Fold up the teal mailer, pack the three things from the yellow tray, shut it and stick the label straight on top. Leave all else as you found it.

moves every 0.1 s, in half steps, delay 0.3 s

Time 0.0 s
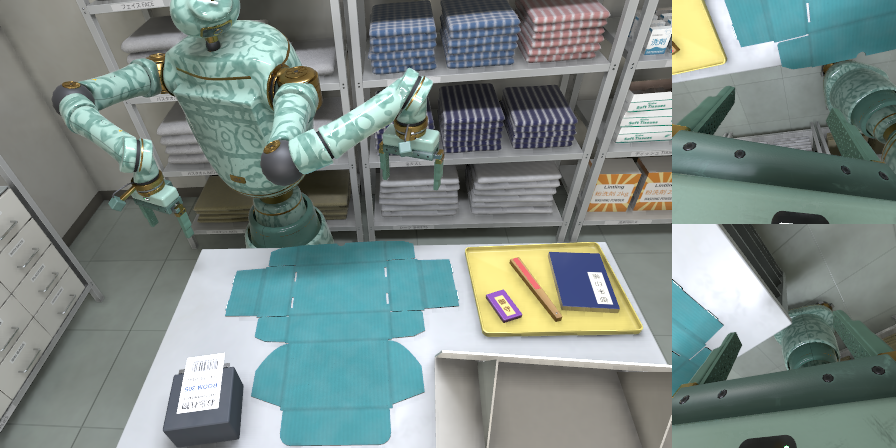C541 R376676456500600501411499546110e324608505 L524656457500600500411500546110e457625442

hold
R502494501 L501494503
R501480503e506474506 L501482503e497476505
R501464503e512454510 L501468503e495456511
R501452503e513446513 L501454503e496446514
R501446503e513444513 L501446503e496440514
R500448500499500502500e513446513 L500448500e497442512
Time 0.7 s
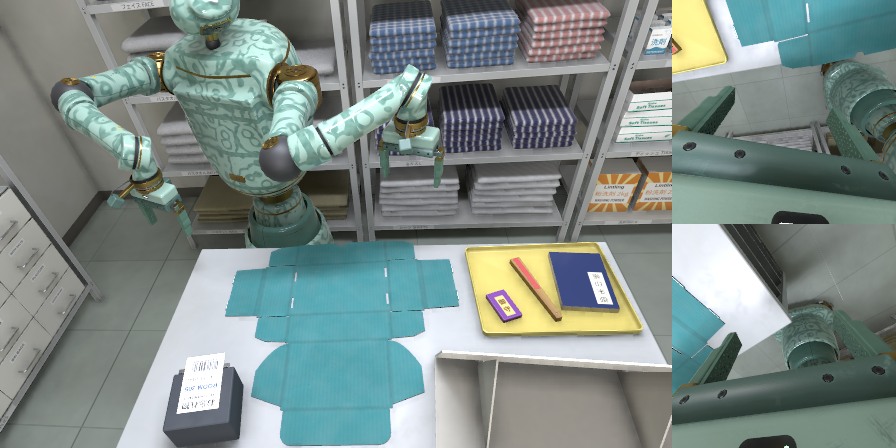C541 R376673455500600501411499546110e325606505 L524653457500600500411500546110e457623442

R500460500e511458509 L500460500e498456511
R499468502e507466507 L500468500499500502500e498466511
R499464502e509462508 L499464502e498462511
R500462500e509460508 L499462502e495460511
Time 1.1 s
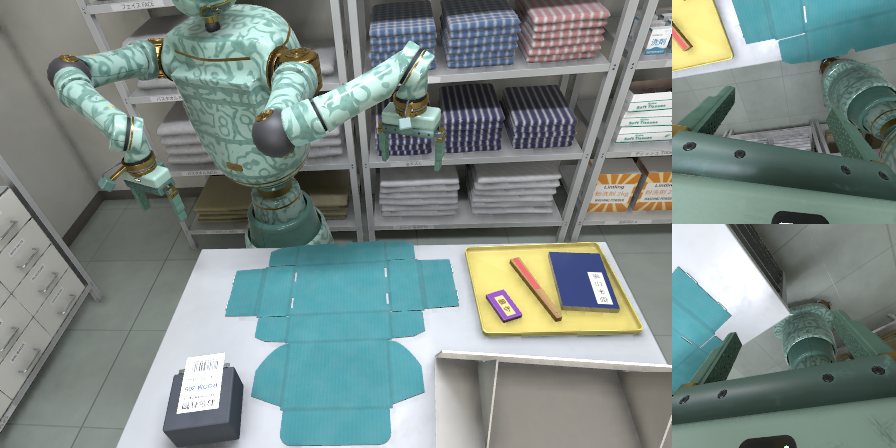C541 R376662456499600500411499546110e328593508 L524642457500600500411500546110e456610445

R500462500e509460508 L499460502e495458511
R500462500e509458508 L500460500e495458511
R500470500501500498500e510462507 L500468500501500498500e495466511
R500484500e508476503 L500482500e493478507
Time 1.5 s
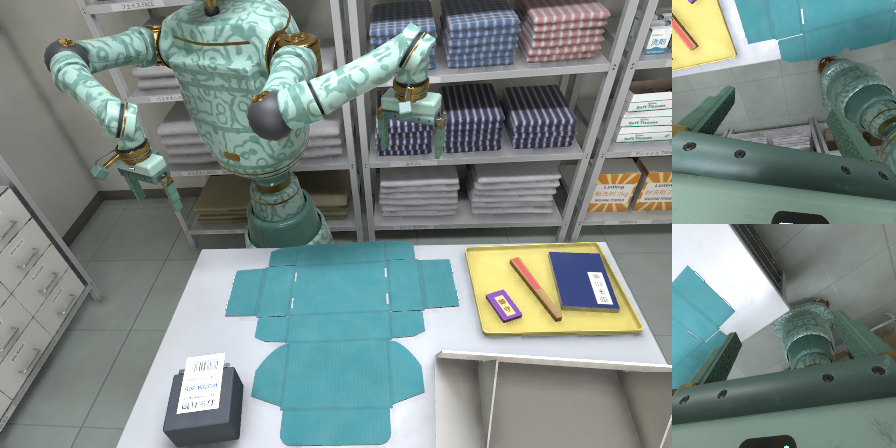C541 R376654456499600501411499546110e330585510 L524634457500600499411500546110e455602447

hold
L498500499
hold
hold
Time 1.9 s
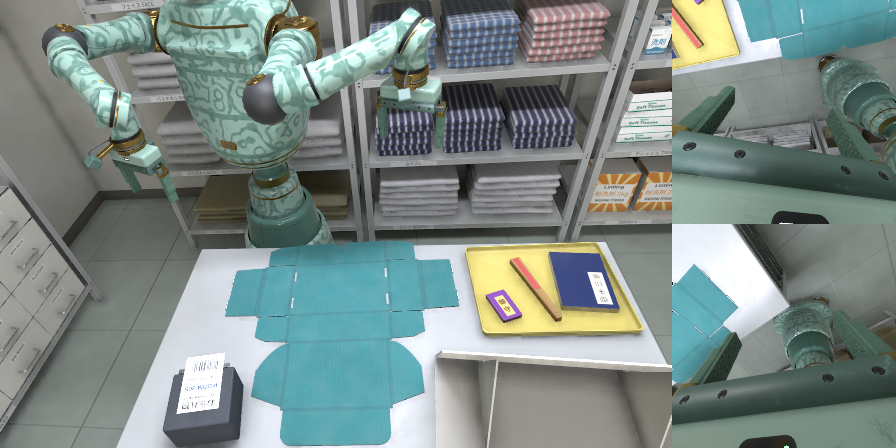C541 R376649456500600501411499546110e332577511 L524629457501600500411500546110e454594450

hold
B500502502
B501508507
B502516514
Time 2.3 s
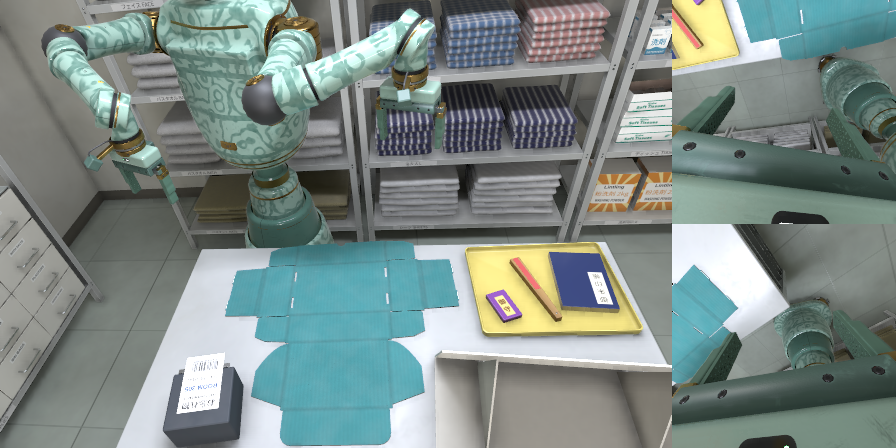C541 R376649456500600501411500546110e332578511 L524629457501600500411501546110e454594450

B502524522
B502532529
B503539535
B503544540
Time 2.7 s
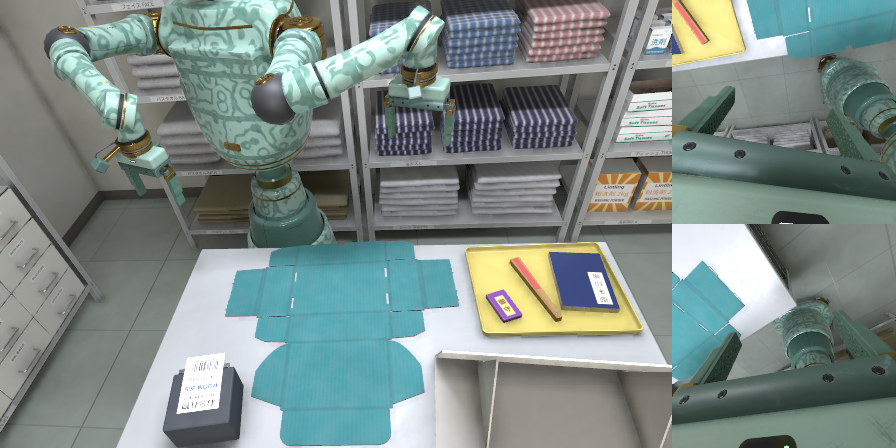C541 R383649452500600501410500543110e336578507 L531629457501600500410501543110e459594448

B503548543
B503551546
B503552548
B503552547
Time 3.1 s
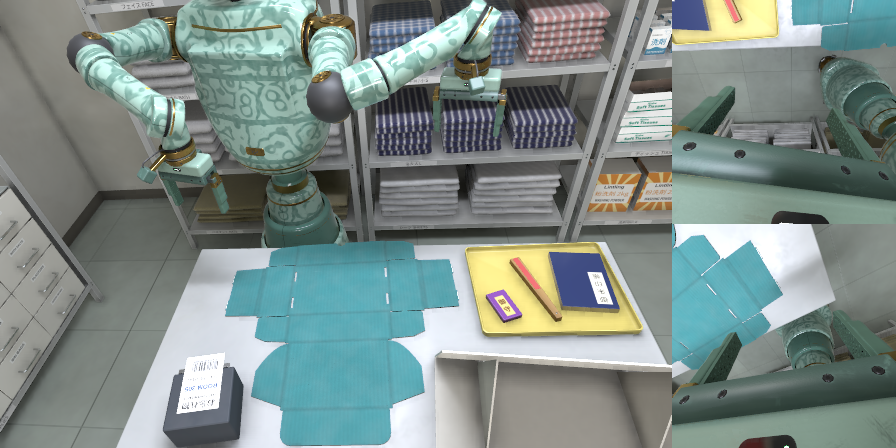C541 R412649440500600501406500533110e357578491 L558629462501600500406501533110e486594445

B503550545
B503548543
B503543539
B502537534
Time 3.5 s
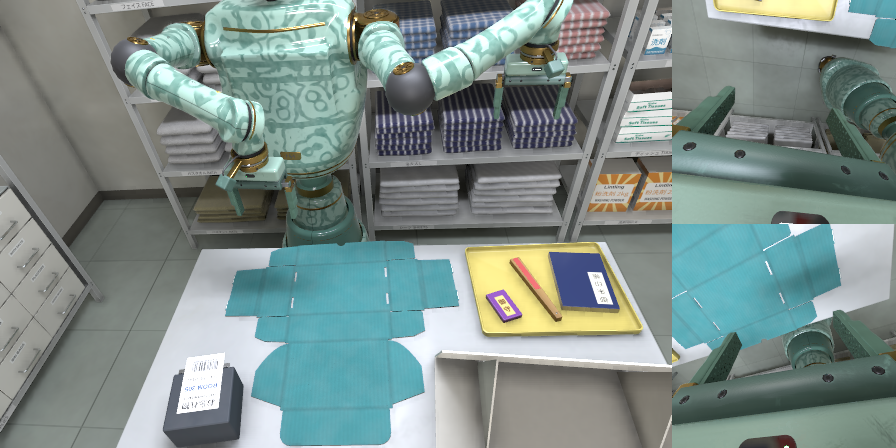C541 R450649429500600501402499519110e388578472 L592629472500600500402500519110e522594445

B502530528
B502523521
B502515513
B501507506
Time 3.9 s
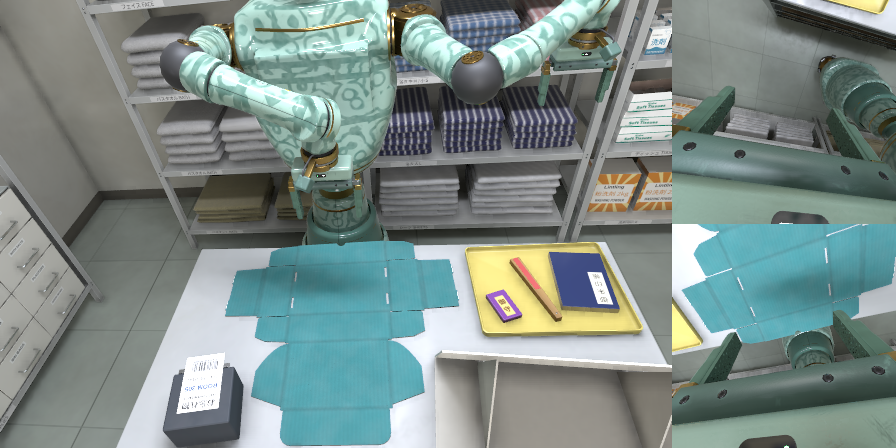C541 R481649425499600501400499508110e416577460 L617629483500600500400500508110e552594449

hold
hold
hold
hold
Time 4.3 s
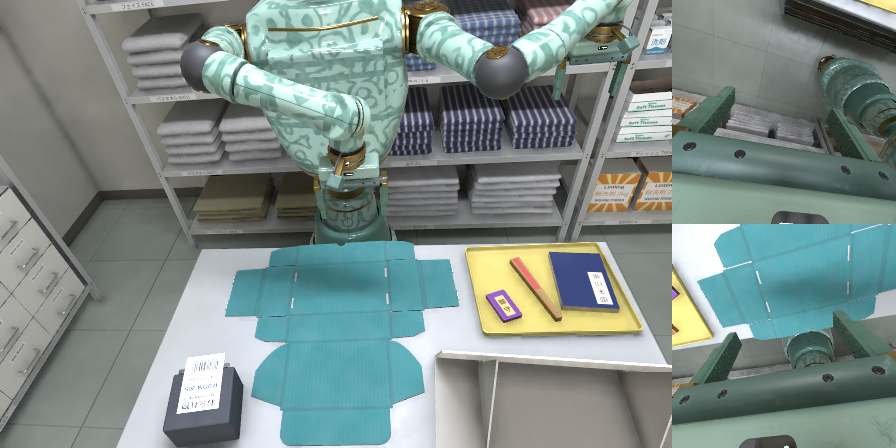C541 R491649424499600501400499504110e427577456 L624629487500600500400500504110e564594451

R502500501
hold
hold
hold
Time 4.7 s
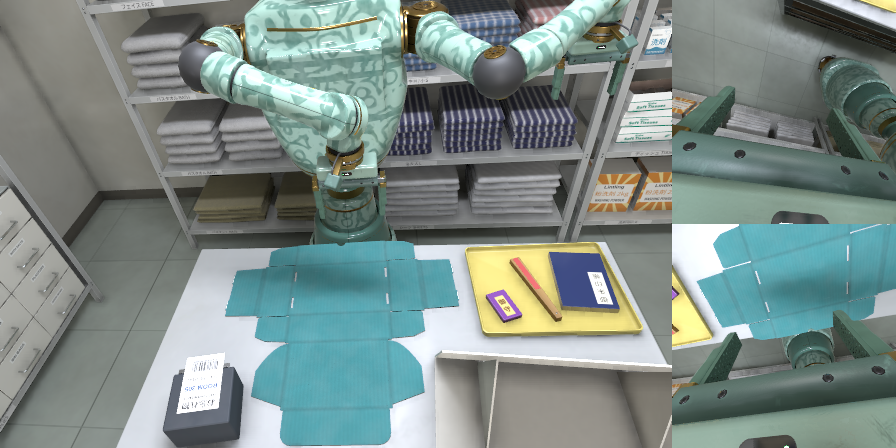C541 R490649424500600501400500504110e427577456 L624629487500600500400500504110e563594451

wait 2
R501500503
R506502506502504497500
R516504513505510492500
R525506516507514485500e497504498
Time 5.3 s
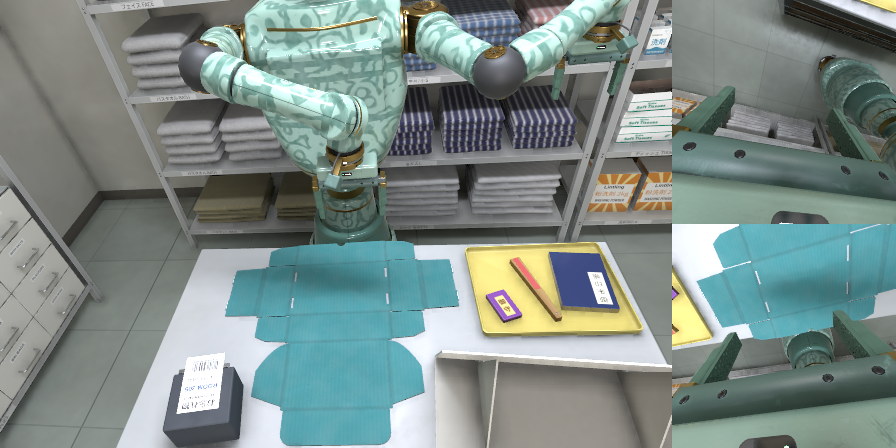C541 R490649424500600501400500504110e427578456 L624629487501600500400501504110e563594451

R532508523512518482500e497504498
R541508529514524478500e498510496
R548506533519530474500e492518495
R555500536524538470500e492516495
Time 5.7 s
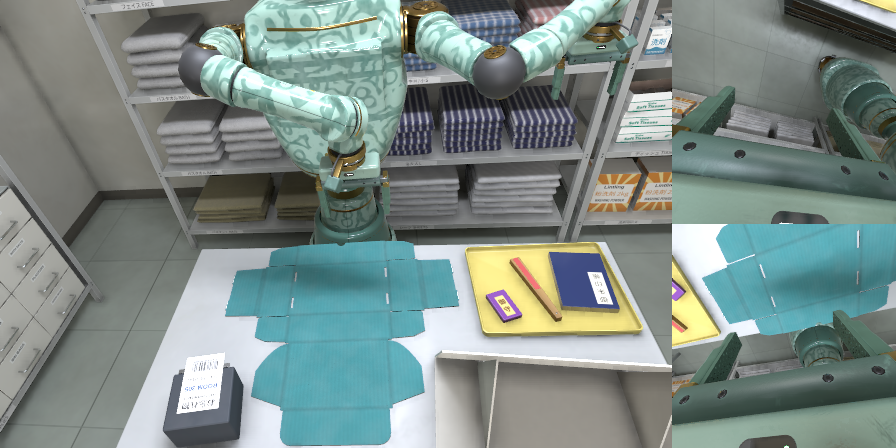C541 R494650426506600504401505511110e427579456 L624629487501600500400501504110e563594451

R562496540531544467500e489520495
R569488540536550466500e489522495
R573478538545556465500e486524496
R574472534553562466500e486526496
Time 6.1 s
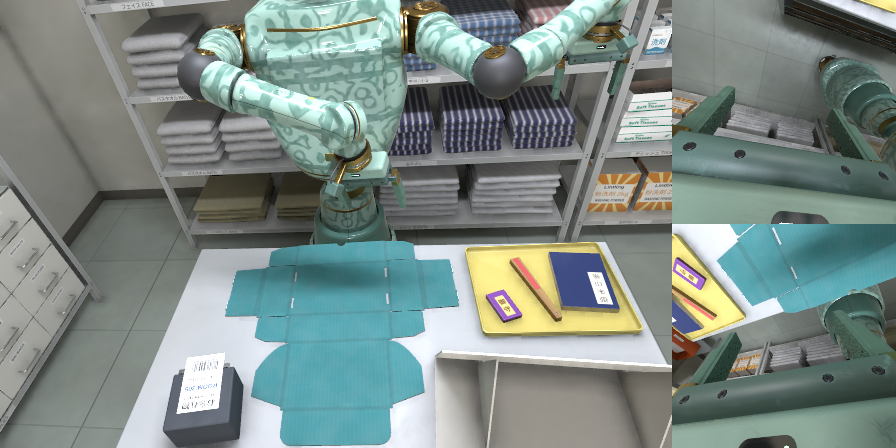C541 R504651433526595515408520535110e425581455 L624629487501600500400501504110e563594451

R572462525562568467500e486528496
R568456516570574466500e484534495
R564448501578578467500e481534497
R555448486589580470500e482536498
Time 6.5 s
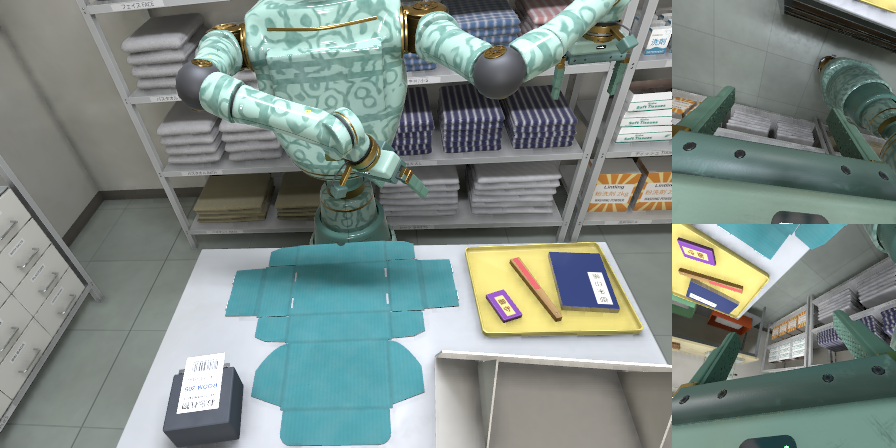C541 R520647441557578526438520576110e423586454 L624629487501600500400500504110e563594451

R544450469598580471500e481534500
R532454454603582469500
R518460440610584471500
R504470431612584470500
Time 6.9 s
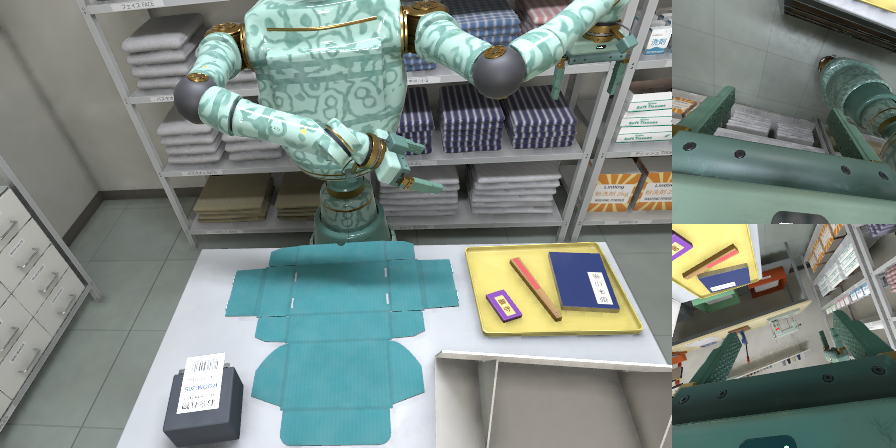C541 R534637442585548521491475596110e420593453 L624629487501600500400501504110e563594451

R491480425612582470500
R479488426608578470500
R470494433601576470500e492528502
R459500445592574472500e496526502
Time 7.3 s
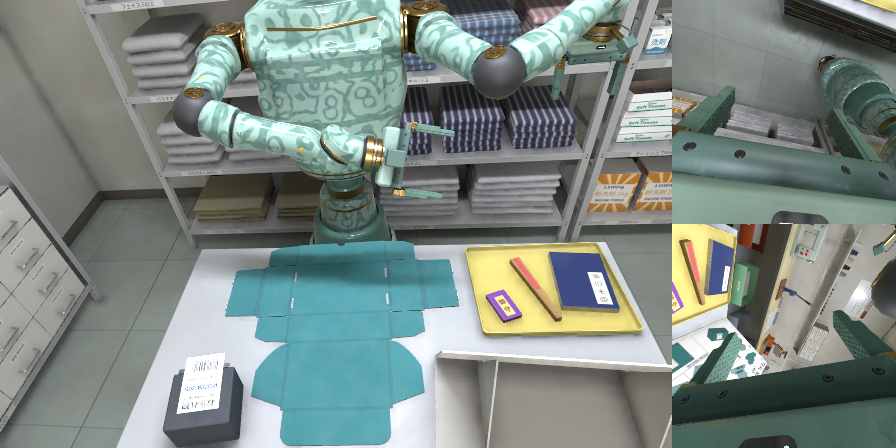C541 R539629429597523489525412540110e417600454 L624629487501600500400501504110e563594451

R453506458586570477500
R448514471581566481500
R445522486575562484500
R440528497573560488500
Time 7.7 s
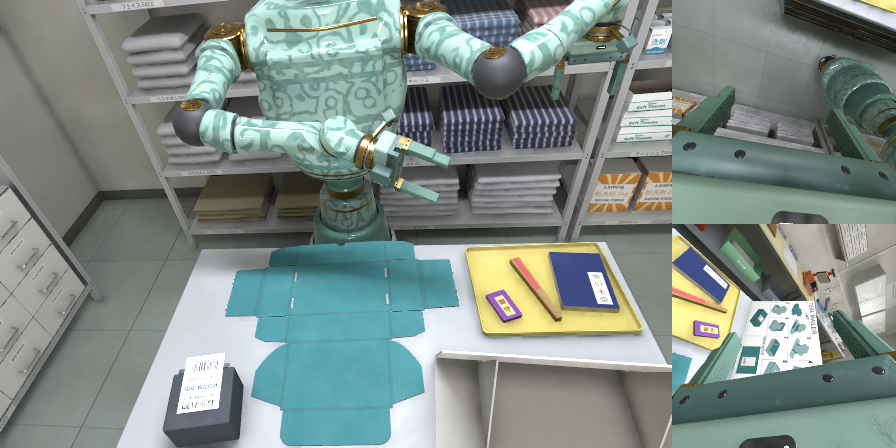C541 R533628415585526454503411455110e415605454 L624629487501600500400501504110e563594451

R436538506569558493500e499516502
R432546513566556498500e498520503
R425556516565556499500e495520504
R419566519563558503500e491522506
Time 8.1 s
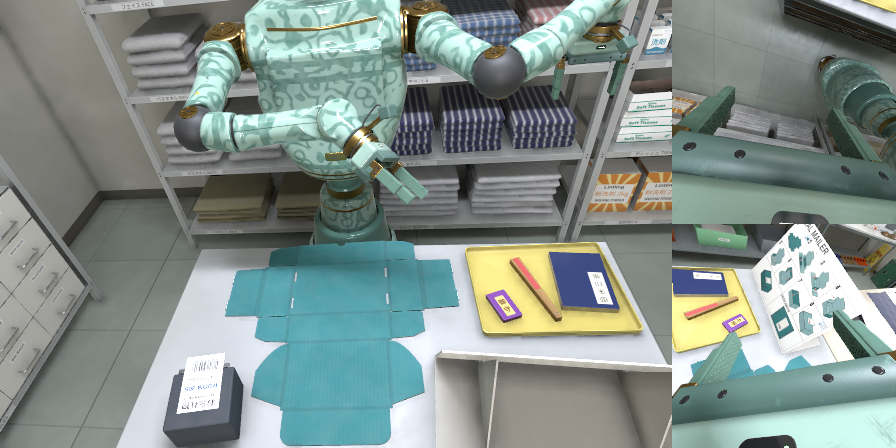C541 R521632411563550440464451421110e414608455 L624629487500600500400500504110e563594451

R413580517562560507500e490526508
R409588515558560509500e488526507
R408594517554560512500e485528509
R411594519549556513500e486528510
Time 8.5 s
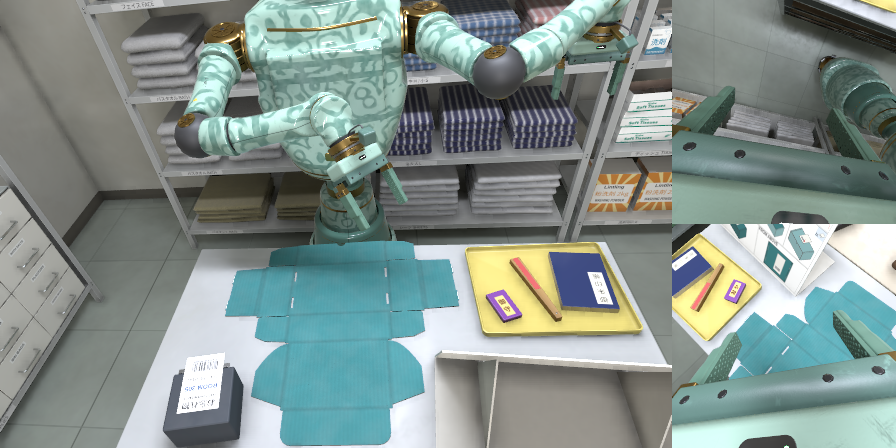C541 R505645414539577450430490429110e412613456 L624629487501600500400500504110e563594451

R417588518545552512500e486524510
R426578519537548512500e487522508
R435566520530540512500e489520510
R450552518524532511500
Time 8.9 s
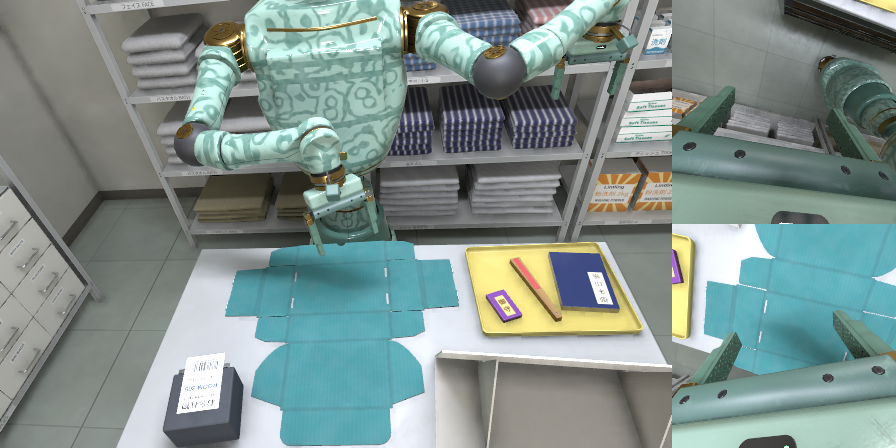C541 R488662417518594471408506461110e409620458 L624629487501600500400501504110e563594451

R464536515517524506500
R477520509509514504500
hold
R497502501
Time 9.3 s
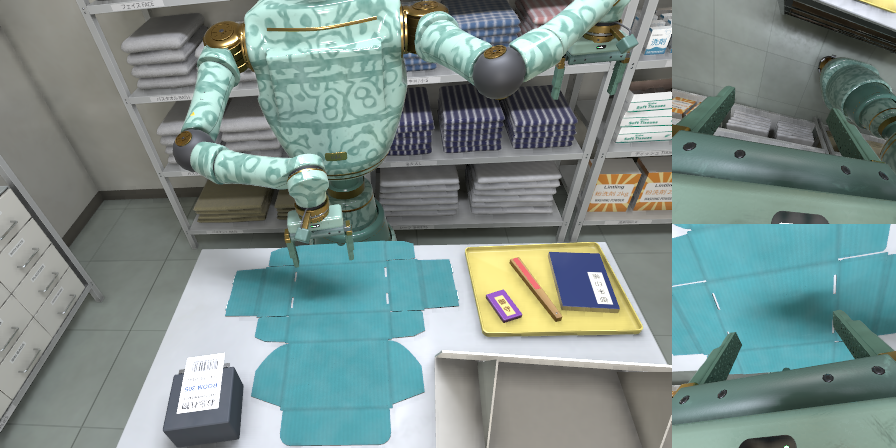C541 R471680422502600496400502498110e406624460 L624629487501600500400501504110e563594451

hold
hold
hold
hold
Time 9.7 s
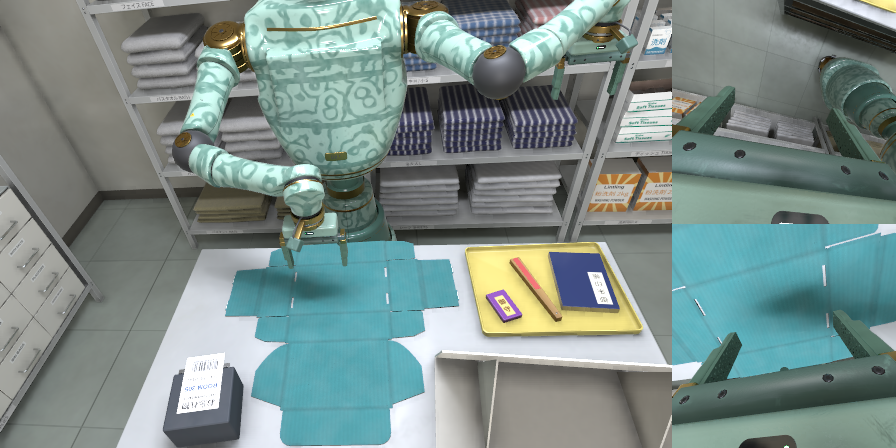C541 R468683423500600500400500504110e406625460 L624629487501600500400501504110e563594451

L501498503503502499500
L501498506506504499500
L503496507508504498500
L506496509511506498500e498522499
L507494512515508495500e502530501
L507494514518510495500e502532501
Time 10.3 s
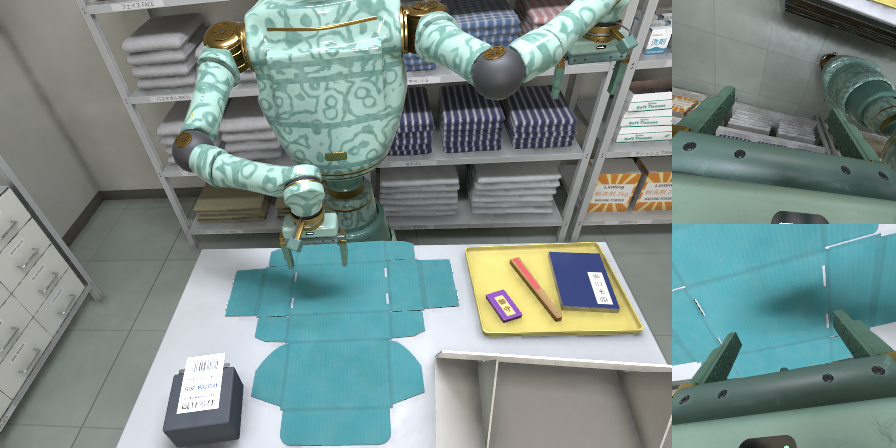C541 R468683423500600500400500504110e406625460 L624629488501600502400501506110e563595451

L507492514519512496500e497534501
R499498502 L509488515522514495500e501538503
L509486515528516494500e499542504
L509486515532518495500e496552507
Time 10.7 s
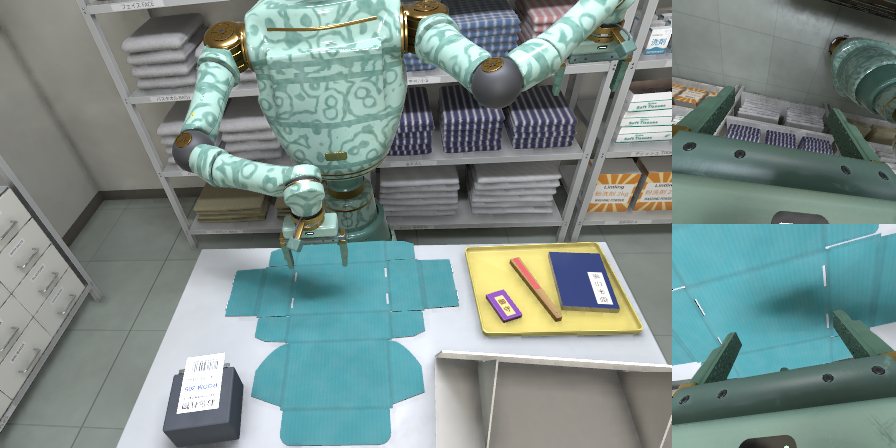C541 R468683423500600500400500504110e406625460 L625628490504599513401503512110e563600451

L508484513535520497500e498556511
L508482513538520496500e498558513
L508480510541522496500e497562515
L506480506544522498500e499566521
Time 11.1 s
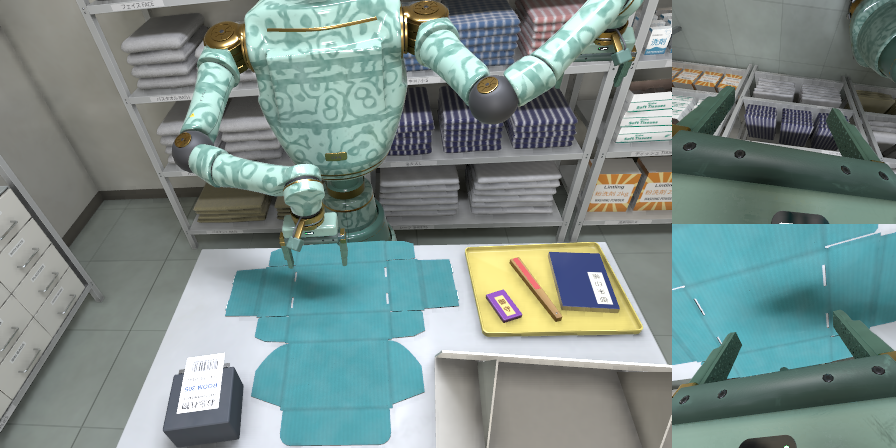C541 R468682423500600500400500504110e405625460 L627625493511594532403503524110e563610452

L504480501549522501500e501568527
L502480497554524502500e498572532
L498482492556524503500e497574538
L495482485560522503500e498574544
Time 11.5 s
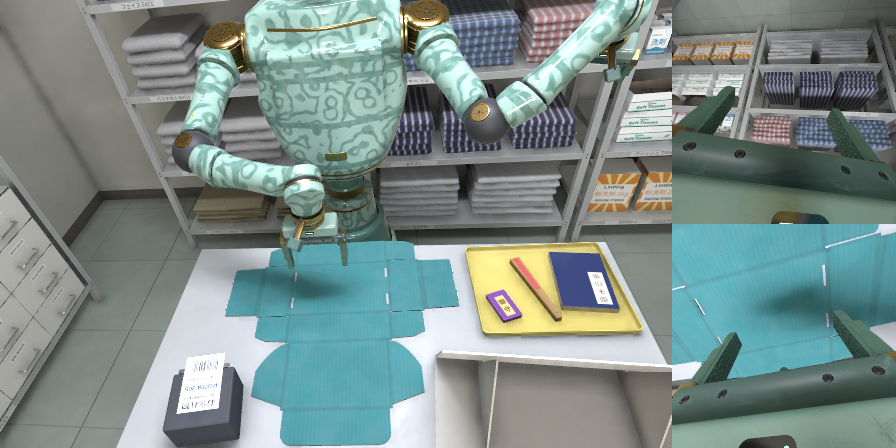C541 R468683423500600500400500504110e405625460 L629620494520580557408495539110e562623456

L494486480562522504500e498574551
L489494474565520506500e498574558
L485502469569518507500e497572567
L480510465573518509500e496570576
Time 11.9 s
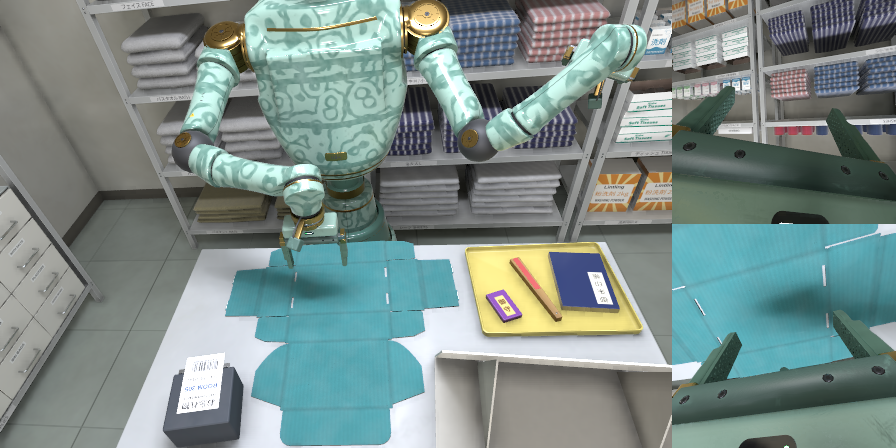C541 R468682423500600500400500504110e405625460 L629616492531550581417473548110e562639464

L473520461576516509500e496568583
L465528458579514506500e499562590
L451520447587512499500e504552596
L426484423585512484500e518532579
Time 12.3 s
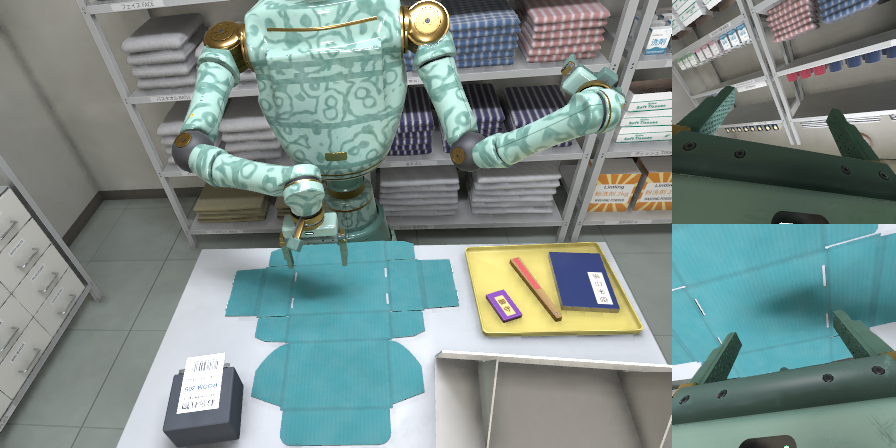C541 R468682423500600500400500504110e405625460 L625616484543505590426445538110e561655479

L396440404573514464500e530512546
L368418398557516449500e539496521
L342426405548516441500e544488509
L320450421544512436500e545484508
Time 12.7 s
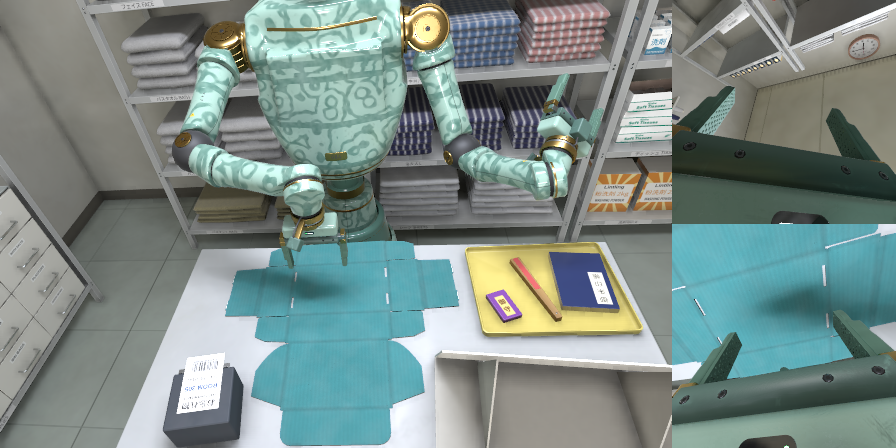C541 R468682423500600500400500504110e405625460 L614619471550450571426433505110e562666498

L307480441539510430500e547482509
L295506460533508424500e549478506
L288522477527502418500e553470496
L286536492520498410500e559460486
